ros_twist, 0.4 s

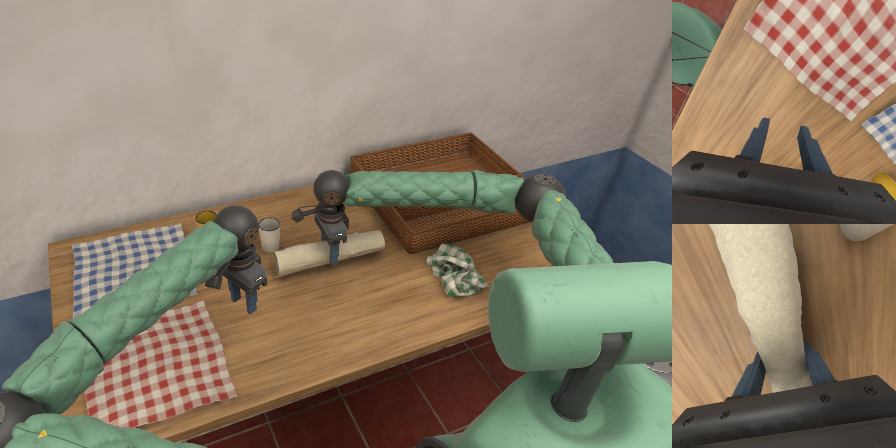R 819 -81 37, 0 -1 -100, 99 -13 0, 48. L 679 211 123, 0 0 -100, 94 34 0, 40. Base. Camera -130 466 1019, 67 -40 -63, -48 -87 4

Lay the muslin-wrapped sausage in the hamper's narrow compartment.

right_twist: {linear: {x: -0.004, y: -0.020, z: 0.128}, angular: {x: 0.00, y: 0.00, z: 0.00}}
right_gripper: {position: 0.045}
left_twist: {linear: {x: 0.000, y: 0.000, z: 0.000}, angular: {x: 0.00, y: 0.00, z: 0.00}}
left_gripper: {position: 0.040}
cmd_vel: {linear: {x: 0.000, y: 0.000}, angular: {z: 0.000}}
